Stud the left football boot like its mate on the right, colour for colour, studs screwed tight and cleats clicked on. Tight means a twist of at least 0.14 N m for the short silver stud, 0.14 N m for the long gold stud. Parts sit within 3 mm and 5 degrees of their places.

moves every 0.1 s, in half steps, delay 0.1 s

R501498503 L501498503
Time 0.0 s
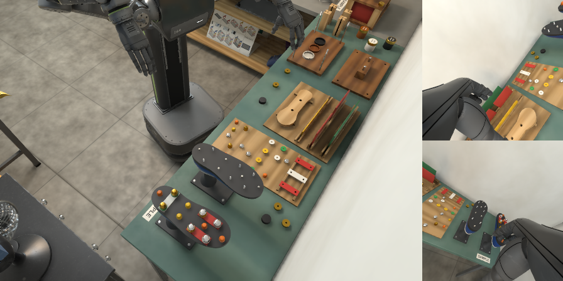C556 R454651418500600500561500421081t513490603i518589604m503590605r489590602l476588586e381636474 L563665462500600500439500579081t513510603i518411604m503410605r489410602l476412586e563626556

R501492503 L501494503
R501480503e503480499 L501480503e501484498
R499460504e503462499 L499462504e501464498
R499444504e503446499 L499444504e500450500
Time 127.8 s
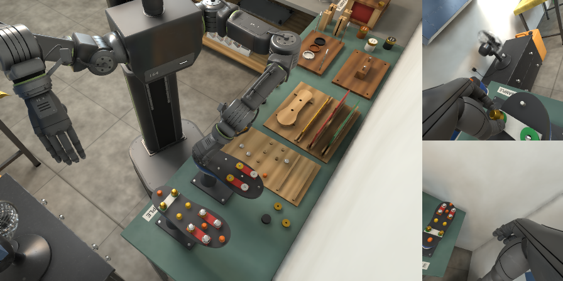C556 R429635339500600500553500415081t513490603i518589604m503590605r489590602l476588586e362620402 L498704368500600500588500547006t513474604i513448605m506463553r492465548l482466543e559657439

L501498504498372501500t500501500i500498500
L501498504497366503500t501502500i500498500
L500496503497362503500
L501496502496356501500e428450459
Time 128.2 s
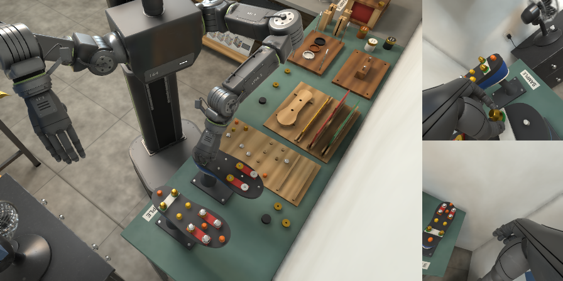C556 R429635339500600500553500415081t513490603i518589604m503590605r489590602l476588586e362620402 L498705369501600502538498593010t512476604i513445605m506463553r492465548l482466543e557640442

L500496500494354500500
L500496500496354498500e388460441
L501496502497354497500t500498500i499500500m500501508r500501507l500502506e380472440
L501496504499354498500t500495500i499503500m500501509r500501508l500502507e362466448
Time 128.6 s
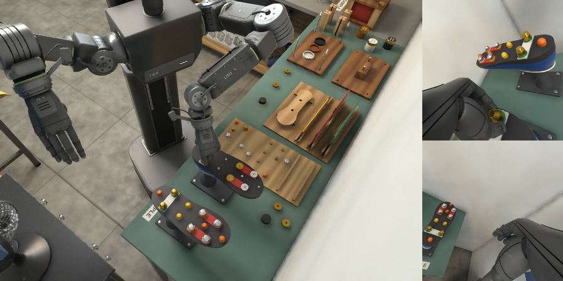C556 R429635339500600500553500415081t513490603i518589604m503590605r489590602l476588586e362620402 L498704368499600501458499591011t513477604i513444605m506463553r492465548l482466543e544633434

L500498506500356497500r500501506e343460462
L498496504499390498500t501500500i500504500e366464476
L497494503499436498500t501501500i501504501
L498496504499472498500
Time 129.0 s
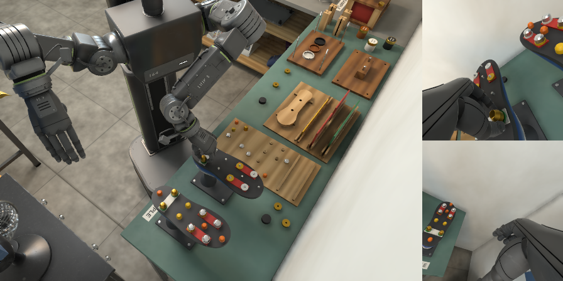C556 R429635339500600500553500415081t513490603i518589604m503590605r489590602l476588586e362620402 L498704368500600500406499535008t512476605i513447605m506464562r492466555l482468550e521626428

L501498504t500496499i500502499
Lt501490498i501508497m500500499r500500499l501499499
Lt501485496i502512495m500500497r500500497l501500498
L498498504501518502500t501484495i502513495l501500498e517504501
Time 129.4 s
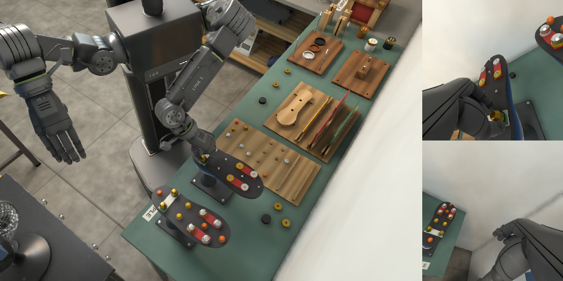C556 R429635339500600500553500415081t513490603i518589604m503590605r489590602l476588586e362620402 L498704368500600500403500523007t513475604i513449605m506464562r492466555l482467550e516625427

L501500504501560502500t501484495i502514495m500500497l501500498e569514509
L503500503501602502500m500500497r500500498l501500498e609520522
L503498503500630500500t501486496r500500498l500500498
L501498502498640501500m500500497r500500498l500500498
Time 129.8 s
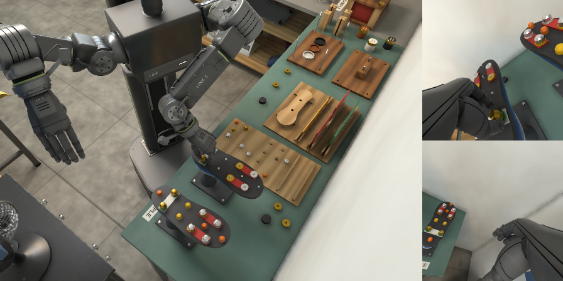C556 R429635339500600500553500415081t513490603i518589604m503590605r489590602l476588586e362620402 L498704368500600501412499548005t513473604i513449605m506463558r492466552l483467547e525627429

L500498503498644501500
L498498504498644501500m500500498r500500498l500500498
L500498506498644501500e594534551
L501500504498640501500t500485495m500499498r499499498l500499499
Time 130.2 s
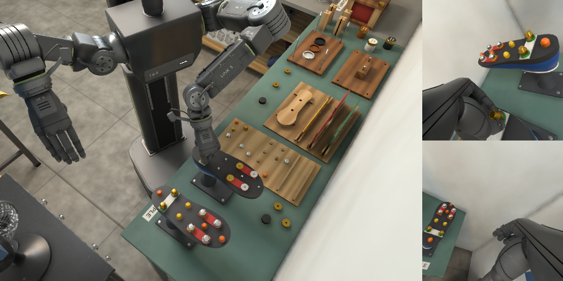C556 R429635339500600500553500415081t513490603i518589604m503590605r489590602l476588586e362620402 L498704368500600502474499597005t513474605i513449605m506463555r492467550l483467545e544630437

L500498503497634503500
L500498500497628503500e563604512
L501498502497628503500
L501498502498632504500i503516494r500499499l500499499
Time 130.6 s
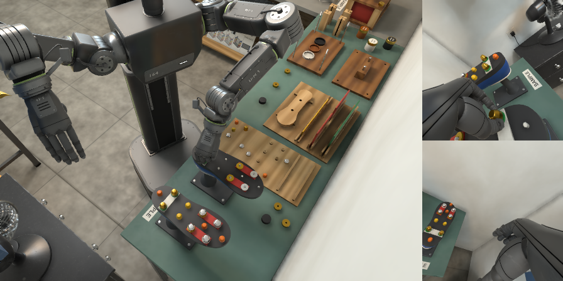C556 R429635339500600500553500415081t513490603i518589604m503590605r489590602l476588586e362620402 L498704368502600502549498587005t512473604i513448605m506462553r491466548l482466544e556639442

L501498502497606505500
L500498503498562507500t500488496i502513495
L500498503497490503500t500495499i500505499
L500498503500426500500t499500500i500499500r500501501l500501501e506434522
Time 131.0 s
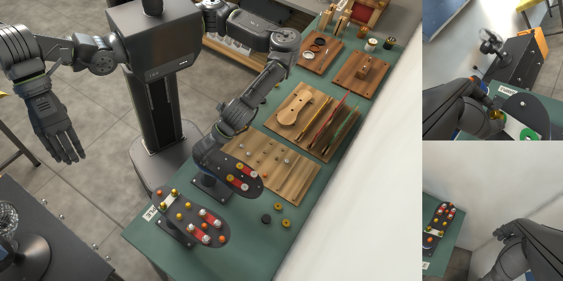C556 R429635339500600500553500415081t513490603i518589604m503590605r489590602l476588586e362620402 L498704368500600500590500544005t513473604i513449605m506462553r492465547l482465543e559656439

L501498504499388498500t500501500i500498500
L501498504498376501500t500501500i500498500
L501498504498372501500t501502500i500498500e465416499
L500498503497366503500t501504500i500496500
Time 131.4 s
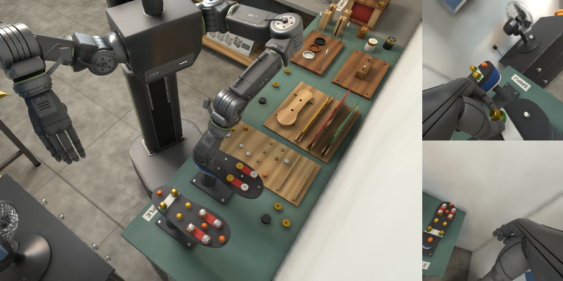C556 R429635339500600500553500415081t513490603i518589604m503590605r489590602l476588586e362620402 L498704368502600501558498582009t512475605i513445605m506462553r492466548l482466544e558642442

L501496502496358501500m500501504r500500503l501501502
L502494499494354500500t500502500m500500505l501501504e419470449
L500494500496354498500m500500505r500501503e396466442
L498496501496354498500m499500505r500500504l500500503e381466442
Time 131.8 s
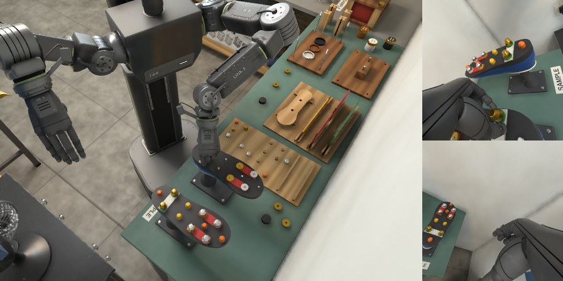C556 R429635339500600500553500415081t513490603i518589604m503590605r489590602l476588586e362620402 L498705369500600502484498599014t513479605i513442605m506463556r492466551l482467546e549635438

L500498503499354498500t500494500i500506500m499501505r500500504l500500503e371472445
L500498506500354497500i500510500e347464455
L500496506500378497500t500494500i500506500e358466470
L498494504499422498500t500497499i500504499
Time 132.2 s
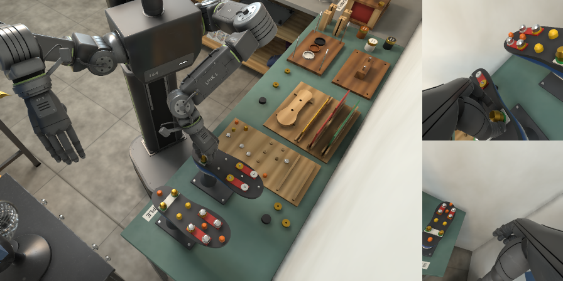C556 R429635339500600500553500415081t513490603i518589604m503590605r489590602l476588586e362620402 L498705368499600501416499555009t512477605i513446606m505464562r492466555l482467550e529629429

L498496504499488498500t501492498i501505498m500500499e476494497
L501498504500556500500t502487496i502512496m500500497r500500498l500500498e560514509
L501500504500606500500t502484495i503515494l501500498e605518523
L500498503500632500500t501485495m500500497r500500497
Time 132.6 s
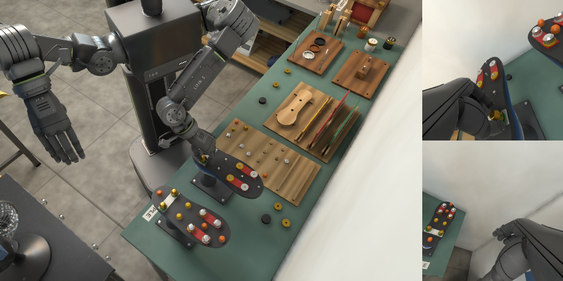C556 R429635339500600500553500415081t513490603i518589604m503590605r489590602l476588586e362620402 L498704368500600500407500537006t513474605i513449605m505464562r492466555l482467550e521626428

L500498503500642500500t500484495i502514495m500500497l501499498
L497498503500644500500r500500498
L498498504498644501500m500500497r500500498l500500498
L500498506498644501500e591534550
